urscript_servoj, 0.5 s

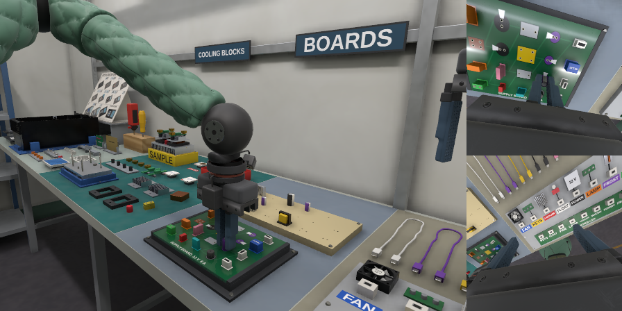R joints 106 27 -87 98 -75 98 -107, 740 8 231, 0 0 -100, 0 -100 0, 110. L joints -35 126 26 132 103 -61 74, 566 321 28, 0 0 -100, 28 -96 0, 12. Torso joints 467. Camera 332 -116 308, 48 85 -23, 87 -49 1
servoj([1.8508, 0.4698, -1.5133, 1.7119, -1.3015, 1.7129, -1.8727]) # right
rq_move(0) # right
servoj([-0.6109, 2.1997, 0.4598, 2.3043, 1.8002, -1.0592, 1.2956]) # left
rq_move(228) # left
set_torso([0.467])

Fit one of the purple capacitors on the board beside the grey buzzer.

servoj([-0.6126, 2.1994, 0.4597, 2.3040, 1.8000, -1.0579, 1.2951]) # left
rq_move(194) # left
